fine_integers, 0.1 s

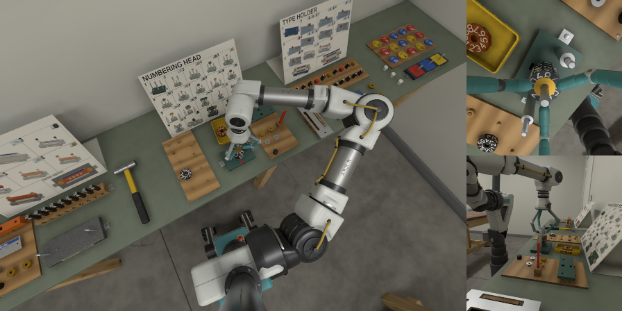R 444 -160 76, 0 0 -100, -99 -15 0, 36, tips 0 -24 168, 21 12 168, -21 12 167. Camera 142 -27 869, 34 -12 -93, -35 -94 0
44436,-16037,7562,23784,-20493,29,3588,0,-2445,16771,2137,1217,16765,-2080,1192,16749

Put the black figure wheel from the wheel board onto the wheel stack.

44451,-16116,11246,23787,-20493,38,3560,0,-2464,16788,2090,1170,16750,-2106,1220,16737
